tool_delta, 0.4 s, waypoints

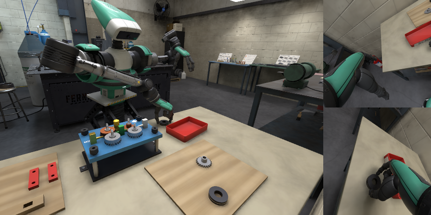R 25 365 741, 0 100 -1, 97 0 24, 32, tips 15 14 125, 15 78 125, 6 45 63, -10 42 56, -22 42 51. L 134 131 1017, 1 100 0, -83 1 55, 96, tips 15 12 123, 21 -106 124, 4 -106 125, -13 -107 122, -28 -104 102. Base. Camera 383, 1 36 93, 100 -3 0

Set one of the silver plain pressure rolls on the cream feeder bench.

R490492451500500500504t500498500i500504500m500499510r500499508l501497506 L500500500499500500500 B500500500
